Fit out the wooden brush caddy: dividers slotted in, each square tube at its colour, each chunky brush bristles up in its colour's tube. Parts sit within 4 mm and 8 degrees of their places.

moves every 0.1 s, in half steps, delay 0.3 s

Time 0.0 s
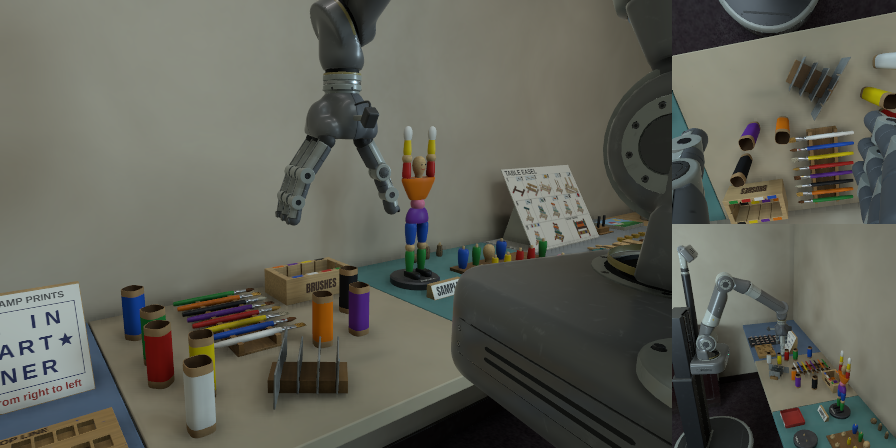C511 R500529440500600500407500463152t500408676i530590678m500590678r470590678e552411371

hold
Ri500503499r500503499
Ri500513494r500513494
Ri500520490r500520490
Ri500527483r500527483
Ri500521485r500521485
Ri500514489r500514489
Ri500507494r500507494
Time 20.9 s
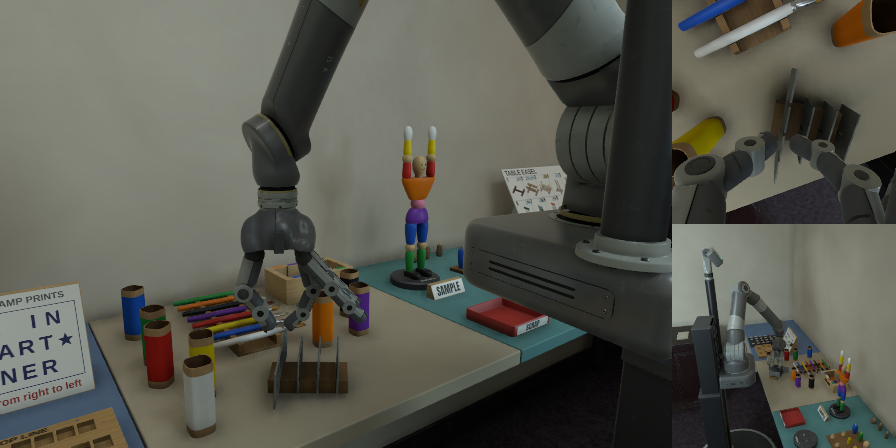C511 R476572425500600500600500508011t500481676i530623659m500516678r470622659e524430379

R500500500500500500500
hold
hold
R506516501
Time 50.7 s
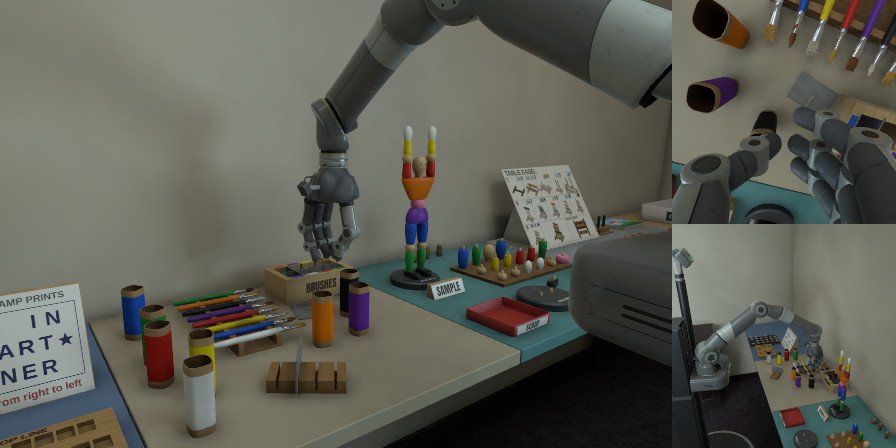C511 R496562496499600500429499571006t500485676i530518680m500514678r470519681e542450419

R482506509500572500500i500499499r500499499
R481508507500572500500i500499499r500499499
R483506506500574500500i500499499r500499499
R482506509503574501500r500498499
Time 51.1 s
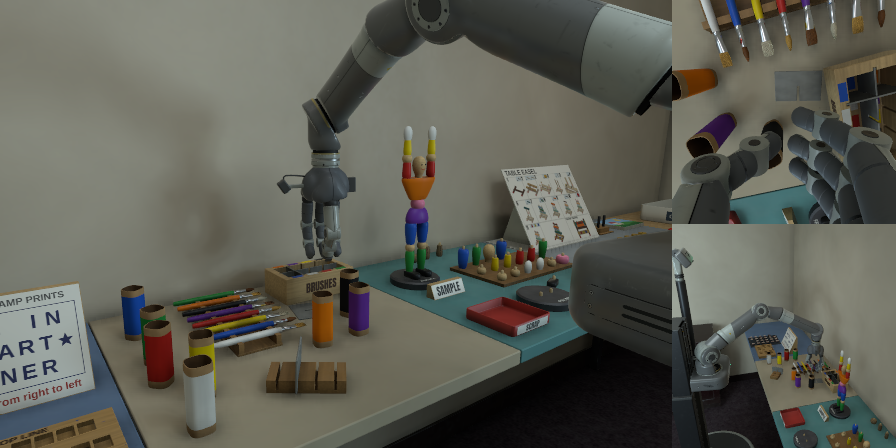C511 R493562497500600500478500598006t500485676i530516679m500514678r470517680e536456417

R482506509503572501500
R481506507500572500500r500499499e479538497
R481508507500572500500
R481510507500572500500
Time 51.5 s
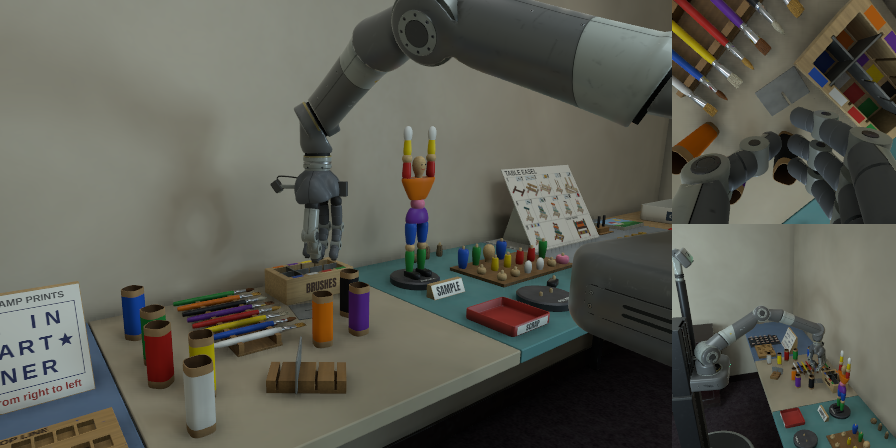C511 R488563499500600500535500594006t500485676i530514678m500514678r470515679e532462416

R484514508501570502500
R490536506501556502500
R497558502500538500500
R498560501500524500500
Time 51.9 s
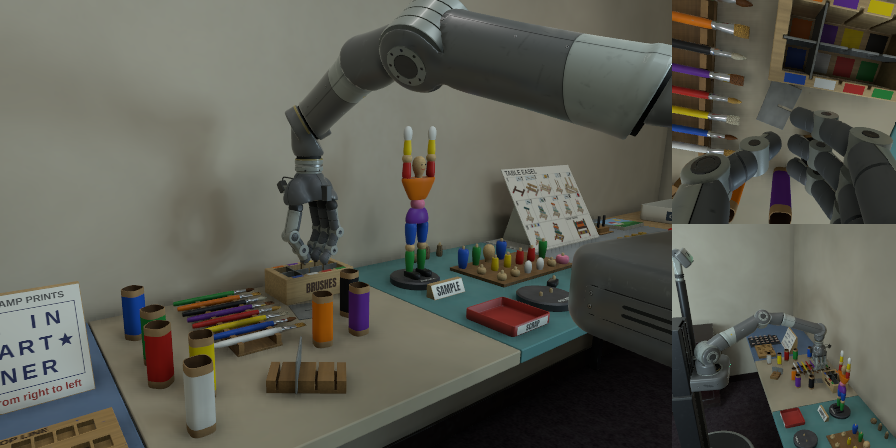C511 R484565501500600500579500561006t500485676i530514678m500514678r470515678e528471416

R500550500501516502500
R502528499
R502508499500502500500
hold
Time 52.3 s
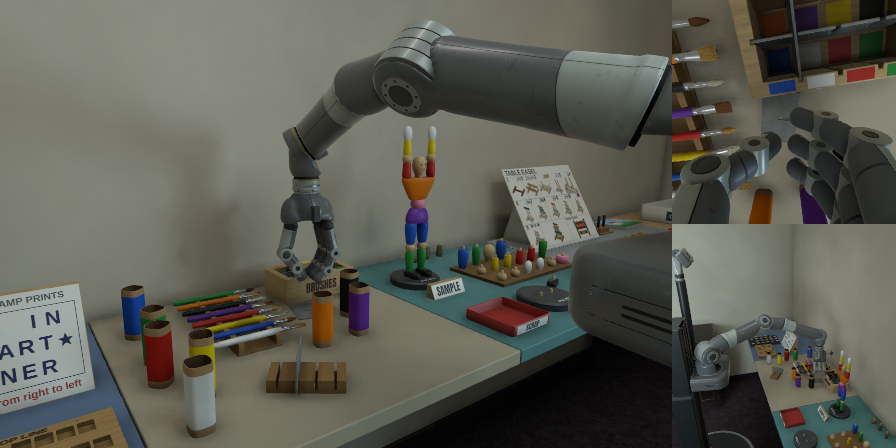C511 R483577502500600500593500537006t500485676i530514678m500514678r470515678e526479417

hold
R500516500
R500532500
R500544500
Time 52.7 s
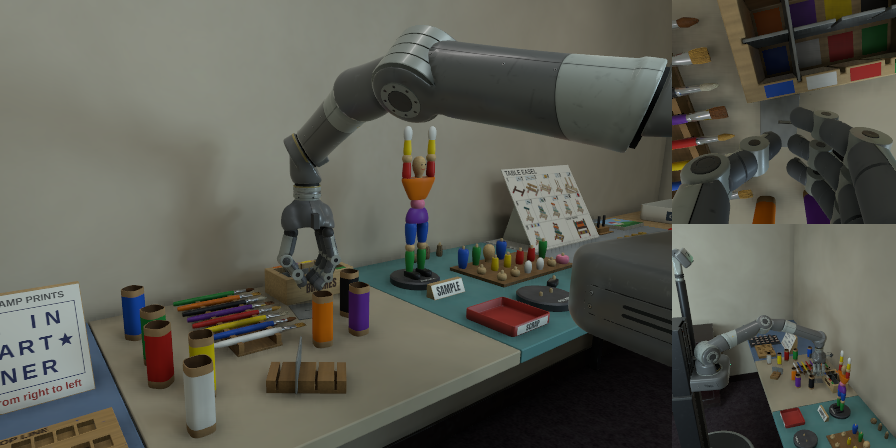C511 R483579501500600500594500535006t500485676i530514678m500514678r470515678e526481417

R500546500
R500542500
R500536500
R500520500
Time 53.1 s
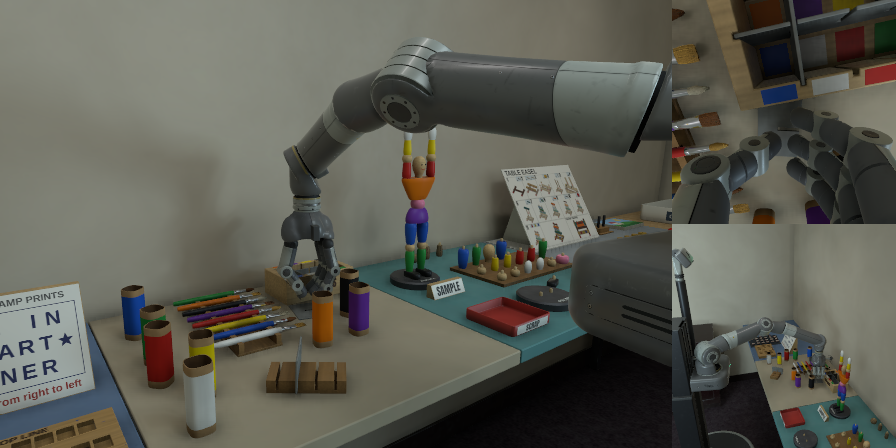C511 R483587501500600499594500535006t500485676i530514678m500514678r470515678e525484418

hold
Rt500499500
hold
hold
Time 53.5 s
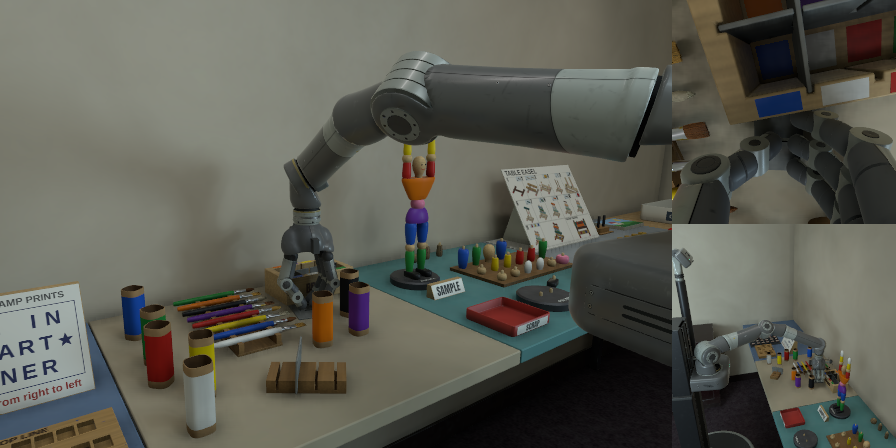C511 R483592501500600500594500535005t500486676i530514678m500514678r470515678e525489419

R502504499499500506500t500498500
R503504501496500509500
R503504501497500507500m500501500
Rt500501500m500502500
Ri500501501m500503501r500501501
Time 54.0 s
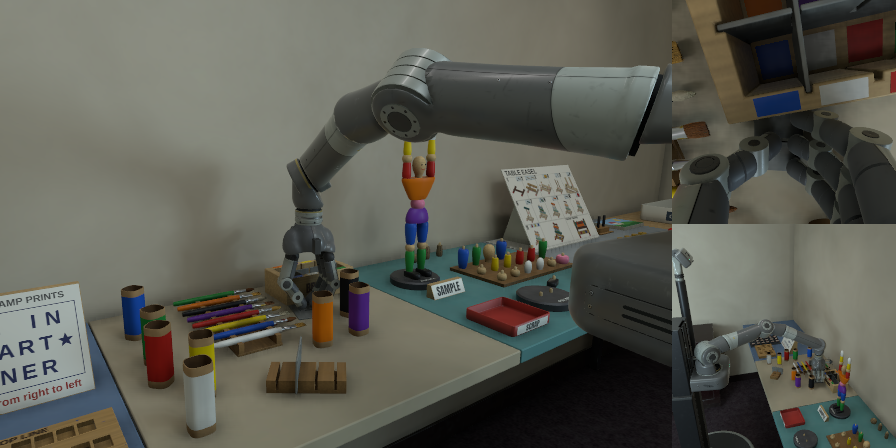C511 R483592501497600499594503535006t500485676i530514678m500514678r470514678e526488419

Ri500502501m500504501r500502501
Rm500504502
Ri500502501r500502501
hold
R507506503500494500500i500501500m500499500r500500501
R512506507500486500500i500500499r500499500
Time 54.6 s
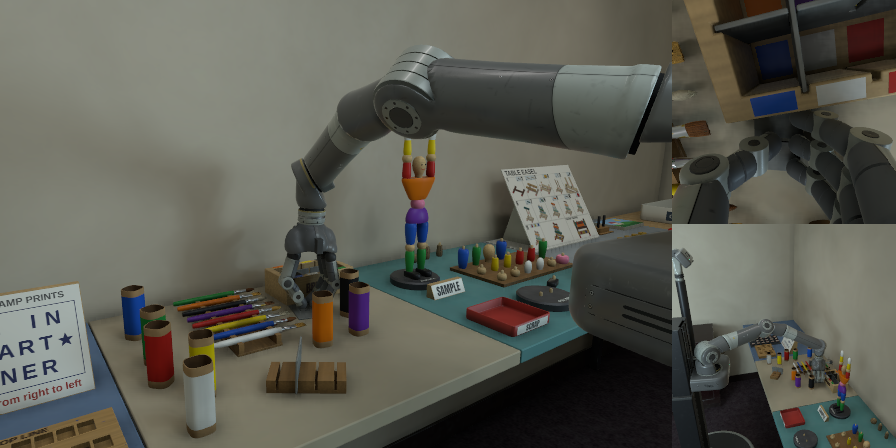C511 R483592501495600498594505535007t500485676i530514678m500515678r470514678e526486420

R513506509500484500500m500499500r500501500
R513504509498484501500i500500501r500504501
R513504509500484500500m500503501r500505501
R515504509500484500500m500505502r500506502
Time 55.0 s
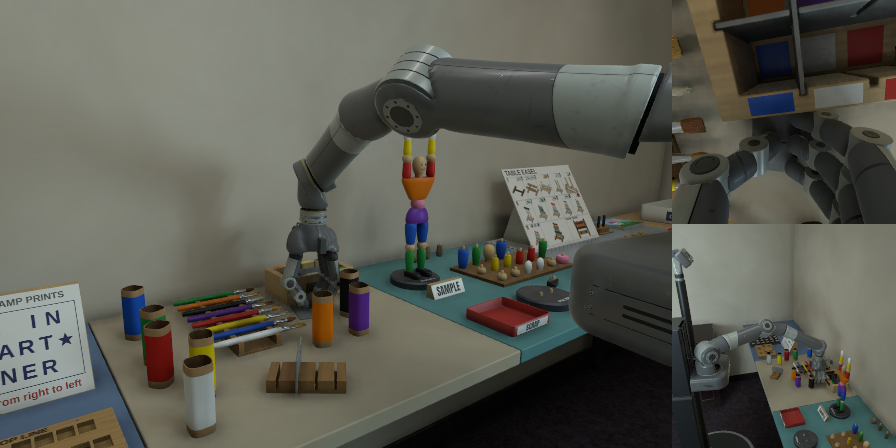C511 R484592502495600498591505541004t500485676i530514677m500513677r470512677e527486421

R520506513500484500500
R528506518500484500500
R533506522i500504501m500499499r500497499
R536508522499496498500i500505501m500498499
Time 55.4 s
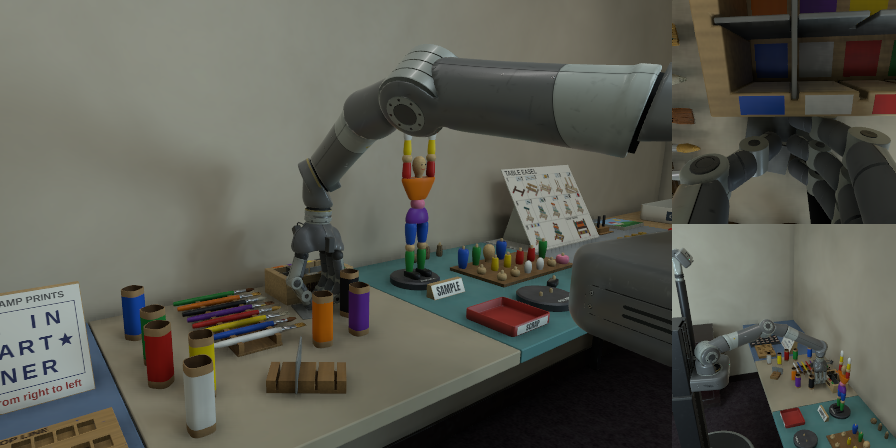C511 R487592504495600498585505552005t500485676i530512678m500513678r470517679e529486423

R536508522i500502500
R500500500500500500500t500499501
Ri500499500
Rt500498502
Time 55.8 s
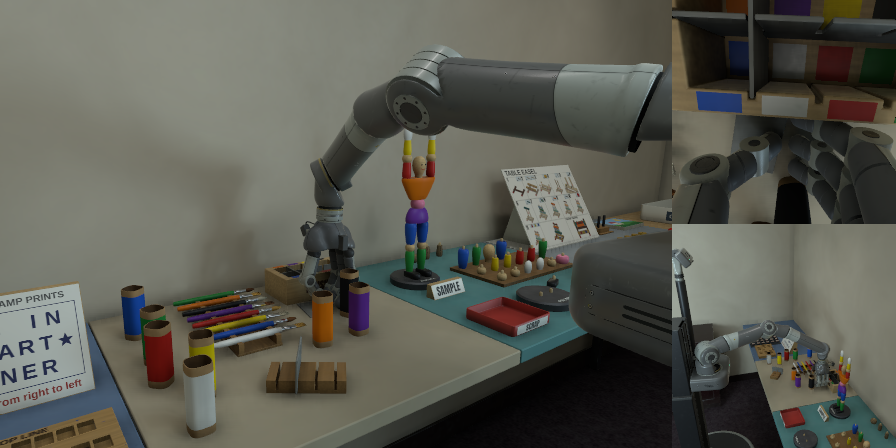C511 R494593509495600497582505557006t500486675i530516678m500515678r470516678e532485427

Ri500499500
Rt500498501
hold
R500494500501500497500t500499499
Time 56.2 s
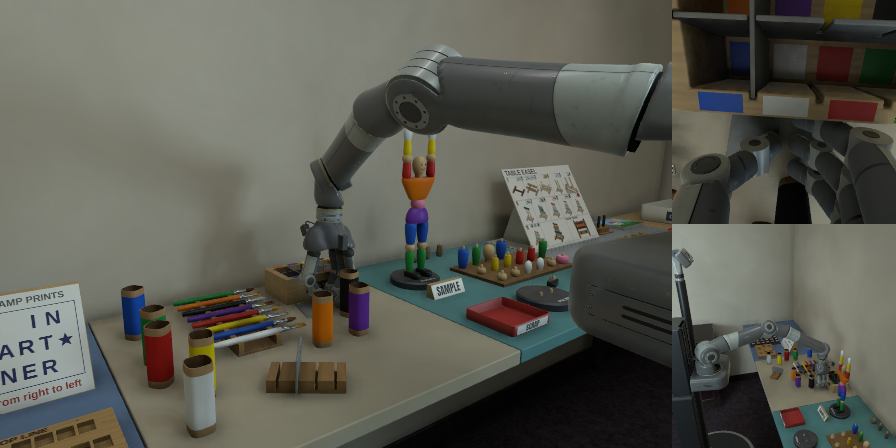C511 R493592509495600497582505557006t500485676i530515678m500515678r470515678e532485427

R498482501503500493500
R496462500505500492500t500500499
R497442499504502495500t500501500
R497430499501504497500
